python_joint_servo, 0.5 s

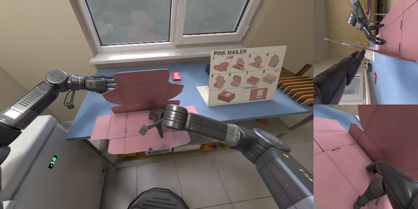R joints 69 18 -72 114 36 -84 52, 447 55 16, 2 1 -100, 84 54 3, 96, tips 15 -12 123, 21 106 124, 5 105 126, -13 107 122, -28 102 103. L joints 60 63 -44 85 135 -59 -121, 579 282 131, 70 -41 -59, 31 91 -26, 28, tips 54 -105 74, 27 -143 97, 4 -153 102, -18 -145 97, -40 -120 88. Torso joints 187. Base. Head 7 38. Camera 155 12 489, 68 9 -73, 11 -99 -2
right.servo_j([1.207, 0.320, -1.261, 1.992, 0.620, -1.462, 0.906])
right.gripper.move(0.096)
right.move_thumb(0.015, -0.012, 0.123)
right.move_index(0.021, 0.106, 0.124)
right.move_middle(0.005, 0.105, 0.126)
right.move_ring(-0.013, 0.107, 0.122)
right.move_little(-0.028, 0.102, 0.103)
left.servo_j([1.053, 1.100, -0.762, 1.486, 2.354, -1.035, -2.112])
left.gripper.move(0.028)
left.move_thumb(0.054, -0.105, 0.074)
left.move_index(0.027, -0.143, 0.097)
left.move_middle(0.004, -0.153, 0.102)
left.move_ring(-0.018, -0.145, 0.097)
left.move_little(-0.040, -0.120, 0.088)
torso.move(0.187)
base.move(0.000, 0.000, 0.000)
head.move(0.115, 0.664)

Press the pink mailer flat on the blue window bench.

right.servo_j([1.207, 0.316, -1.263, 1.975, 0.635, -1.465, 0.899])
right.move_middle(0.003, 0.109, 0.126)
right.move_ring(-0.012, 0.107, 0.122)
right.move_little(-0.028, 0.104, 0.102)
left.servo_j([1.089, 1.013, -0.760, 1.334, 2.330, -1.104, -2.068])
left.gripper.move(0.029)
left.move_thumb(0.057, -0.104, 0.074)
left.move_little(-0.040, -0.122, 0.085)
head.move(0.114, 0.665)
